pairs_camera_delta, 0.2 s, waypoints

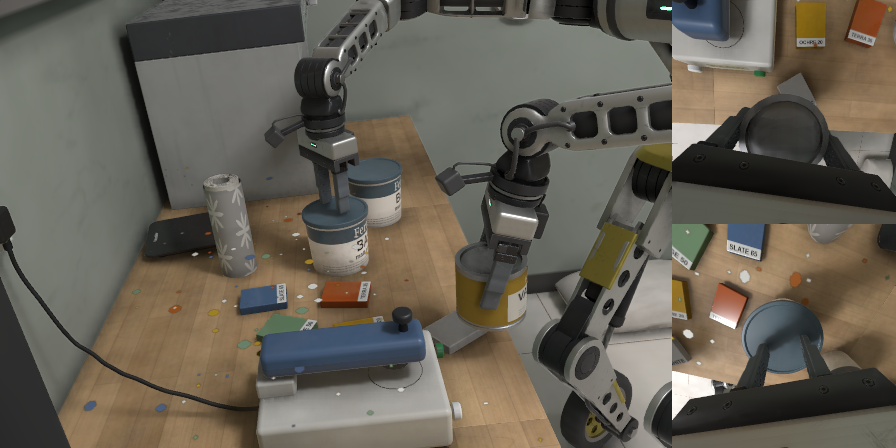R -3 -40 1057, 11 88 45, -54 -33 77, 44. L 196 71 816, -15 87 47, 12 -46 88, 90. Camera 562, -11 -89 -45

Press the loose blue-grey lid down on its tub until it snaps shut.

R: position x=-4 y=-31 z=-8 rotation rx=-0.2 ry=-0.1 rz=+0.1 | L: position x=-17 y=-18 z=+36 rotation rx=+0.0 ry=-0.1 rz=+0.1 grip=-10
